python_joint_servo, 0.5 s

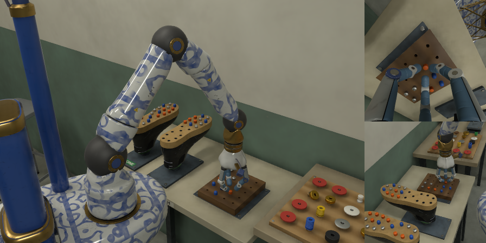R joints -14 35 -15 117 16 31 -145, 467 12 62, -1 0 -100, -68 73 1, 20, tips 0 -18 147, 15 9 147, -16 9 146. Torso joints 536. Base. Camera -112 -859 862, 37 80 -47, 90 -43 -2
arm.servo_j([-0.246, 0.603, -0.259, 2.034, 0.280, 0.549, -2.536])
arm.gripper.move(0.020)
arm.move_thumb(0.000, -0.018, 0.147)
arm.move_index(0.015, 0.009, 0.147)
arm.move_middle(-0.016, 0.009, 0.146)
torso.move(0.536)
base.move(0.000, 0.000, 0.000)

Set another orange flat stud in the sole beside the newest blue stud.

arm.servo_j([-0.228, 0.645, -0.236, 2.034, 0.292, 0.500, -2.544])
arm.move_thumb(0.000, -0.019, 0.147)
